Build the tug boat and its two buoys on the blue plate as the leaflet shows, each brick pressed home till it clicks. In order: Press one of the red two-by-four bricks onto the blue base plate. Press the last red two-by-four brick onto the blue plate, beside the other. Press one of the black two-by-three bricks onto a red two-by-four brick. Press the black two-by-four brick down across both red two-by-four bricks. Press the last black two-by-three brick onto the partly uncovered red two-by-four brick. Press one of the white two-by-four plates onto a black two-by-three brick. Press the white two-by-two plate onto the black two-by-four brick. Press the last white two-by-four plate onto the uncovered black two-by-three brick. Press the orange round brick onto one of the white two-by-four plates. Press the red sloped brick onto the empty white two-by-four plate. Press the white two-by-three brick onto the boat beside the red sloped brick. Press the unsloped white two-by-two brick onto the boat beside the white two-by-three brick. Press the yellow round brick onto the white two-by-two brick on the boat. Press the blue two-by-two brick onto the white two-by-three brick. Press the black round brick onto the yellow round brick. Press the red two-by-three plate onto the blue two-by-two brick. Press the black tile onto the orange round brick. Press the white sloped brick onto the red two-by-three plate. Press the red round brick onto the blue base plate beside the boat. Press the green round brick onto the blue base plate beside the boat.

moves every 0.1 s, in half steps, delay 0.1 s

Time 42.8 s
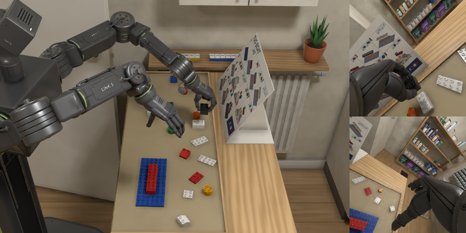C540 R496713490500600500597500475081t513490603i518589604m503590605r489590602l476588586e422665438 L530765577500600500400500503027t512481604i519442605m505442605r492464547l481464543e450703626

L414480378e527482466
L411480379e531480459
L407480381e532478457
L405482385e536478448
L401482387e539478440
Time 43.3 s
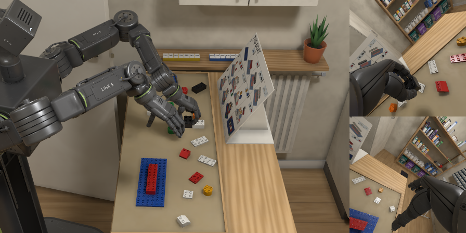C540 R496713490500600500597500475081t513490603i518589604m503590605r489590602l476588586e422665438 L514761552501600500400501503027t512481604i519442605m505442605r492464547l481464543e455699620

L399484388e540464425
L398488389e539444406
L398500393e534422386
L404526401e533440377
L416556415e532464371
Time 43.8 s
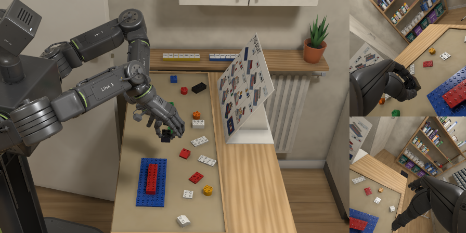C540 R496713490500600500597500475081t513490603i518589604m503590605r489590602l476588586e422665438 L494759530500600500400500503027t512481604i519442605m505442605r492464547l481464543e463690605

L440582441e531498390
L465594466e528526418
L482586487e523540452
L492566497e517540476
L496540500
